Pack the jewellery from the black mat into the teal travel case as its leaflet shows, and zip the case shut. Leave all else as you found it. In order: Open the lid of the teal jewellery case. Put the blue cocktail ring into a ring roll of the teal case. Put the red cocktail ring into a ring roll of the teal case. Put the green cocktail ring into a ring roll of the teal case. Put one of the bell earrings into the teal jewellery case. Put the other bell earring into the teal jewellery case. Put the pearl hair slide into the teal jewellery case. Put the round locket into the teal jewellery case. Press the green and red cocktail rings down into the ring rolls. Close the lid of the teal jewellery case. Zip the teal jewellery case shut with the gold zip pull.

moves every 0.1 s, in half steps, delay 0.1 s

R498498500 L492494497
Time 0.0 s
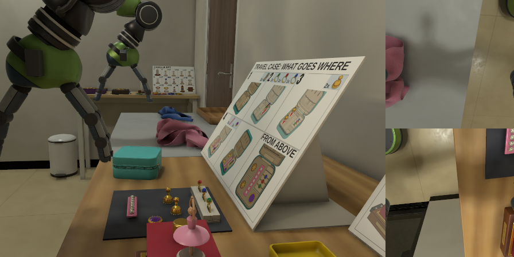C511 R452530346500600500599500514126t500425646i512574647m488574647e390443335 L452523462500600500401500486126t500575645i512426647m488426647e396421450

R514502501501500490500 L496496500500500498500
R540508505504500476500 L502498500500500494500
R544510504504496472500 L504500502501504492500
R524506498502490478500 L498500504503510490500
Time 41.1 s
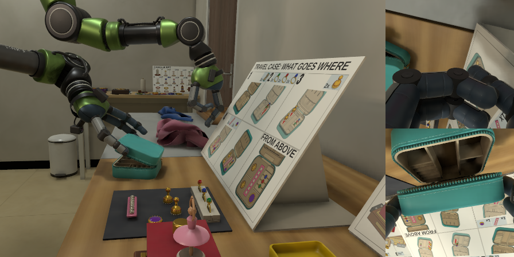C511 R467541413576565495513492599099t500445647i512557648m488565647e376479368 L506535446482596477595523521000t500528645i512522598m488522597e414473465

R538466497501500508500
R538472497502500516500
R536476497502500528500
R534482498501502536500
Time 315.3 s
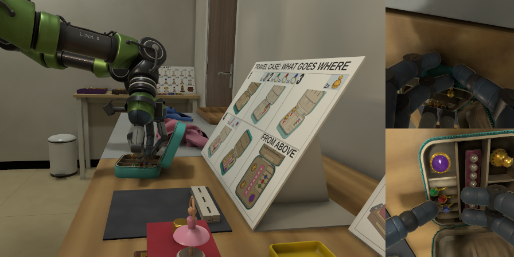C511 R474553408500600503501497600020t500481630i512519631m488518630e403471380 L473555432499590456598509518005t500512645i512482647m488498643e374480470

hold
hold
hold
R500500500
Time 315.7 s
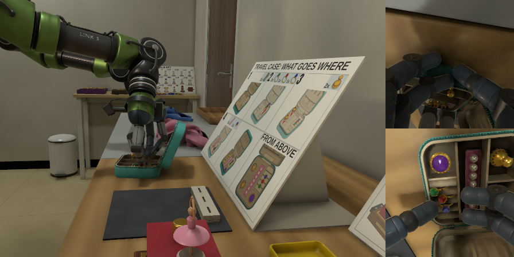C511 R474553408500600503501497600020t500481630i512519631m488518630e403471380 L473555432499590456598509518005t500512645i512482647m488498643e374480470

R500504500
R500506500
R498510502
R498508502
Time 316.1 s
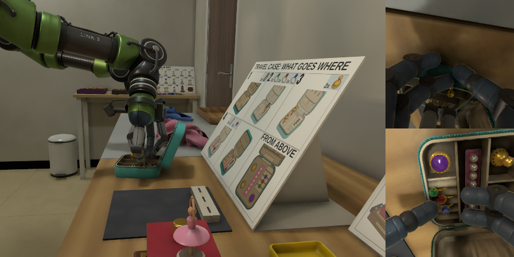C511 R474554408500600503501497600020t500481630i512519631m488518630e404471381 L473555432499590456598509518005t500512645i512482647m488498643e374480470

R499506504
R499502504
R499498504
R499498504500502500500
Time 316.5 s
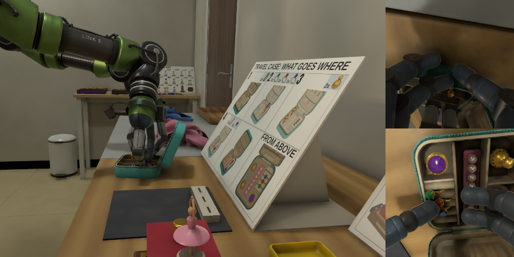C511 R474555409500600503501497600020t500481630i512519631m488518630e405471381 L473555432499590456598509518005t500512645i512482647m488498643e374480470

R499496504
R499496506
R499496506
hold
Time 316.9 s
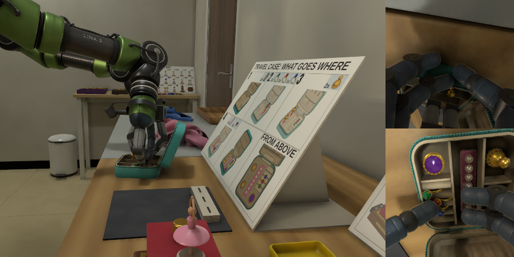C511 R474555410500600503502497600020t500481630i512519631m488518630e405470382 L473555432499590456598509518005t500512645i512482647m488498643e374480470

R499498504 Lm500500501
hold
Rt500501499
hold
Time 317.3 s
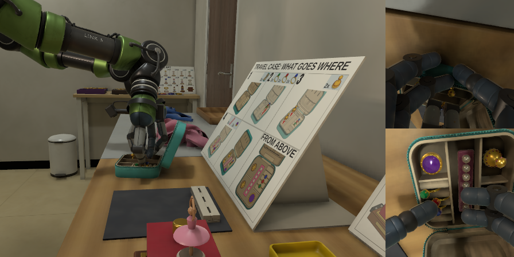C511 R474554410500600503502497600021t500480630i512519631m488518630e405470382 L473555432499590456598509518004t500512645i512482647m488498643e374480470

Lm500499501
Rt500501500 Lm500498501
R498500498t500501500
Lm500497500
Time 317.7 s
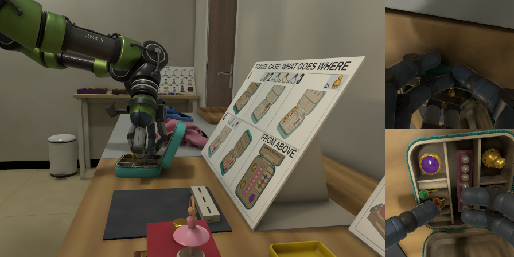C511 R474554411500600503502497600020t500481629i512519631m488518630e406470382 L473555432499590456598509518004t500512645i512482647m488498643e374480470

hold
hold
hold
Rt500501501 Lm500499500
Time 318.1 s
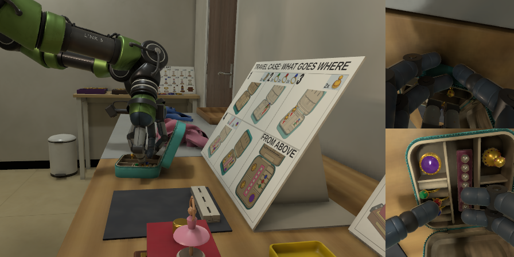C511 R474554410500600503502497600020t500481629i512519631m488518630e405470382 L473555432499590456598509518005t500512645i512482647m488496643e374480470

Lm500501500
R498500500t500500501 Lm500503500
R498500502
R499500504 Lm500503500
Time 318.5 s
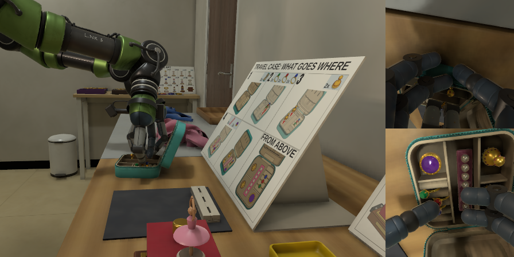C511 R474554410500600503502497600019t500482629i512519631m488518630e405470382 L473555432499590456598509518005t500512645i512482647m488497643e374480470

R499500504
R497500504
Lm500498501
Lm500496501
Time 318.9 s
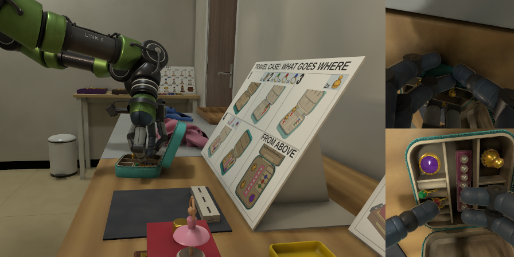C511 R474554411500600503502497600020t500481630i512519631m488518630e406470383 L473555432499590456598509518004t500512645i512482647m488500643e374480470

hold
Lm500496501
R498496498 Lm500496501
R497494496
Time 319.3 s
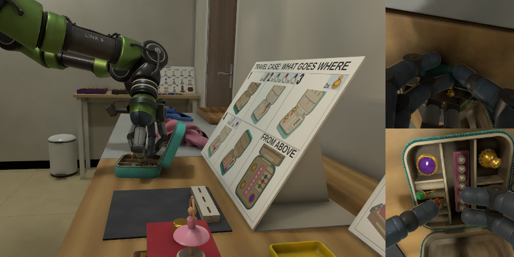C511 R474554411500600503502497600020t500481630i512519631m488518630e406470383 L473555432499590456598509518005t500512645i512482647m488497643e374480470

R497492492
R494490489 Lm500500501
R492492485 Lm500502500
R487494481
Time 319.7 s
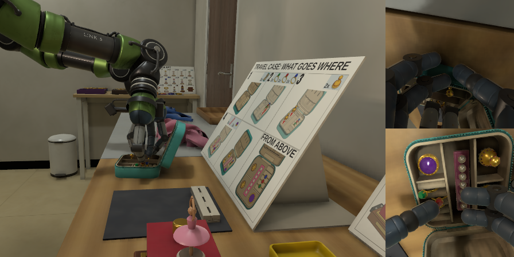C511 R473553410500600503501497600020t500481630i512519631m488518630e404471381 L473555432499590456598509518006t500512645i512482647m488495644e374480470

R485498482 Lm500502499
R488500485
R490500489
hold
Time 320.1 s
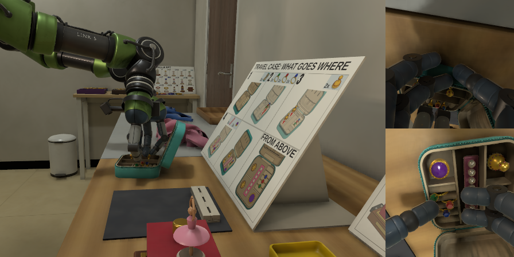C511 R472553408500600503502497600020t500481630i512519631m488518630e402472380 L473555432499590456598509518005t500512645i512482647m488497643e374480470

hold
hold
R498500498
R498504498
R497506496
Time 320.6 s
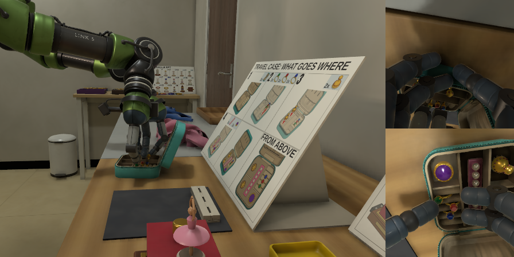C511 R471553407500600503502497600020t500481630i512519631m488518630e401473379 L473555432499590456598509518005t500512645i512482647m488497643e374480470

R500508498
R500508498
R498506500
R498502502
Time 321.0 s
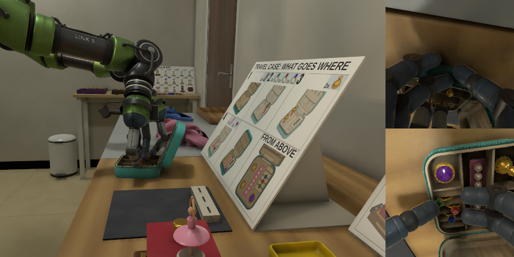C511 R471555407500600503502497600020t500481630i512519631m488518630e402472379 L473555432499590456598509518005t500512645i512482647m488497643e374480470

R497500504
R497500506
R497500506t500500499
R499498506
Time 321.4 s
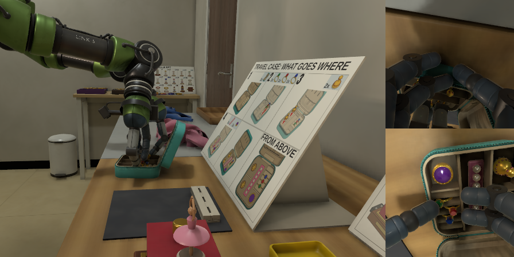C511 R471555408500600503501497600020t500481630i512519631m488518630e402472380 L473555432499590456598509518005t500512645i512482647m488497643e374480470

R499498504 Lm500501500
R499498504t500499500
hold
hold
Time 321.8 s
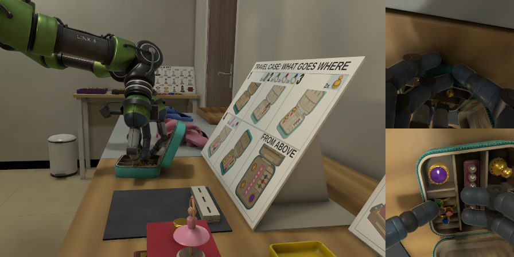C511 R471555409500600503502497600020t500481629i512519631m488518630e402472380 L473555432499590456598509518005t500512645i512482647m488498643e374480470

hold
R498498500
R498498502t500500501
hold
R499500504
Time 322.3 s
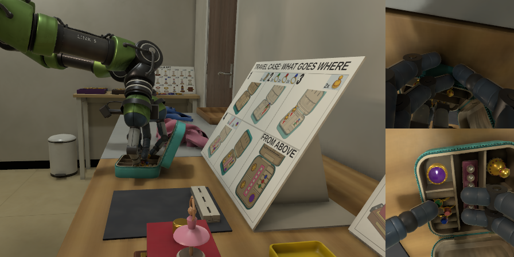C511 R471554409500600503502497600020t500480629i512519631m488518630e402472380 L473555432499590456598509518004t500512645i512482647m488498643e374480470

R499500504
R499500504
R499498504
hold
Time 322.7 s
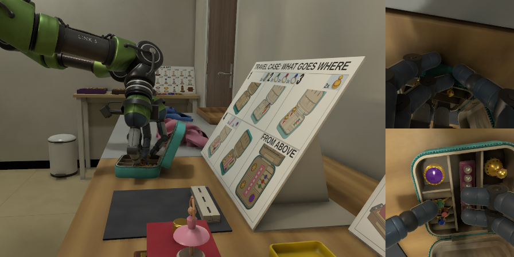C511 R471555410500600503502497600020t500481630i512519631m488518630e403471381 L473555432499590456598509518004t500512645i512482647m488498643e374480470

Lm500499500
hold
R498496498
R498494498
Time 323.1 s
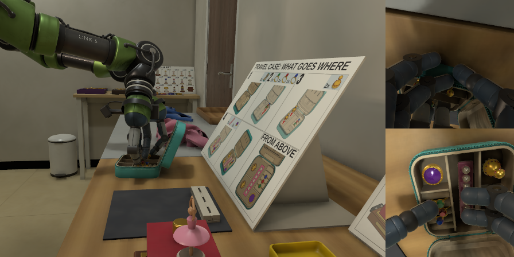C511 R471554410500600503502497600020t500481630i512519631m488518630e403471381 L473555432499590456598509518005t500512645i512482647m488497643e374480470

R497490496
R497488494
R499486492
R499486492
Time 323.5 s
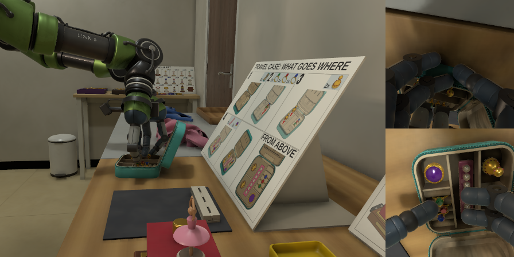C511 R471553410500600503501497600020t500481630i512519631m488518630e402472381 L473555432499590456598509518005t500512645i512482647m488497643e374480470

hold
hold
hold
L498496502
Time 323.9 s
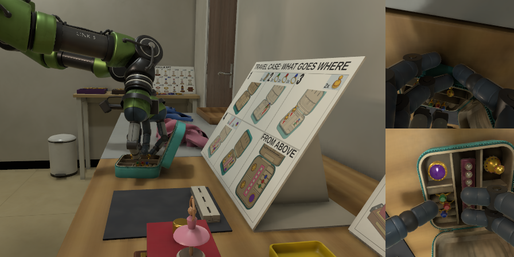C511 R471552409500600503502497600020t500481630i512519631m488518630e401472380 L473555432499590456598509518005t500512645i512482647m488497643e374480470

L499492508
L501480520
R498496498 L502466534
R496488501500498500500 L510448547502500500500
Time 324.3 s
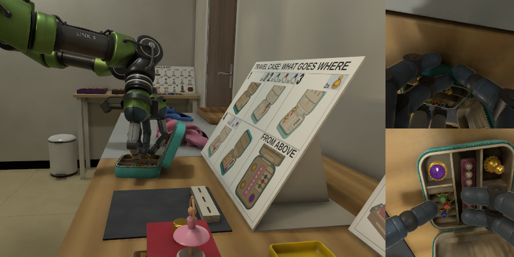C511 R471552409500600503502497600020t500481630i512519631m488518630e401472380 L473553434499590456598509518005t500512645i512482647m488497643e374480470

R494476501500496498500 L521436554504500501500
R487460508499492494500 L545434552507498507500
R478450513496486488500 L567440546511498511500
R466448521496478484500 L592452536518496516500
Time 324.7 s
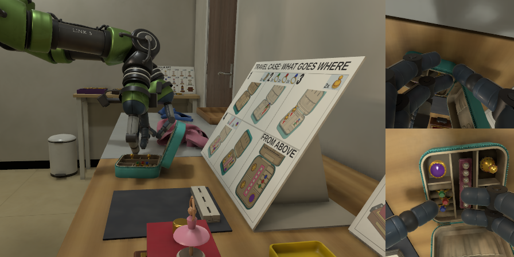C511 R469546410502600502497498600020t500481630i512519631m488518630e397474378 L480542444497591459598512519005t500512645i512482647m488497643e379480470

R460452521495474480500 L607462528521496519500
R464462519496476482500 L612470521523494519500
R472474514496482486500 L603472519521494519500
R483486508 L580478514518496514500
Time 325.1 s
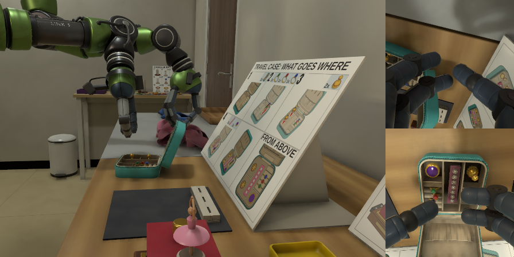C511 R464539414513599501483501599020t500481630i512519631m488518630e388477375 L498537448488595470595520524005t500512645i512482647m488497643e402477468

R490494503499496496500 L556484511513498510500
L529492506
hold
hold
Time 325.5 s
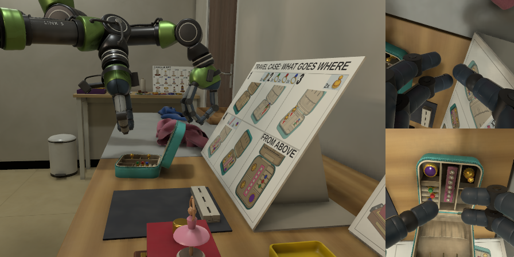C511 R463538414514599501481502598020t500481630i512519631m488518630e387477374 L506535450483595475594523526005t500512645i512482647m488497643e412473467

hold
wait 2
L500498498
L499498496
hold
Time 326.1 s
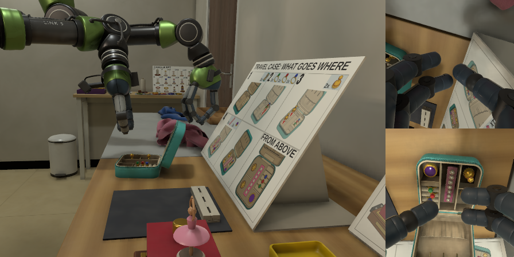C511 R463538414514599501482502598020t500481630i512519631m488518630e387477375 L506535450483596476594523526005t500512645i512482647m488497643e412473467

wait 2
Rm500500501
Rt500493506i500506506m500506506
Rt500476515i500523515m500523515
Rt500457517i500543517m500543517
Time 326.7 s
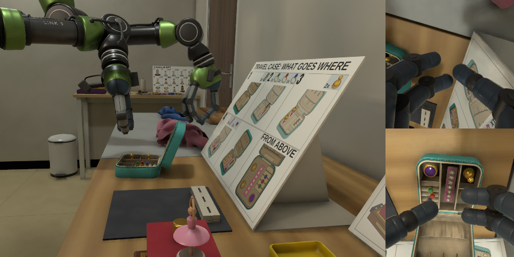C511 R463538414514599501482502598026t500477633i512521634m488521634e387477375 L506535450483596476594523526005t500512645i512482647m488497643e412473466

Rt500455510i500548510m500549510
hold
Rt500485499i500518498m500518498
Rt500492498
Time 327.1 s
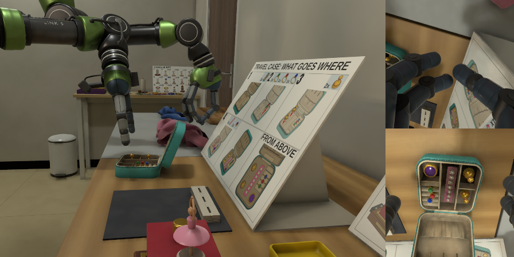C511 R463538414514599501482502598122t500431647i512570648m488570648e387477375 L506535450483596476594523526005t500512645i512482647m488497643e412473466

Rm500502499
Rt500497499 Lt500504499i500503500m500505497
Li500507498m500506497
Lm500506497
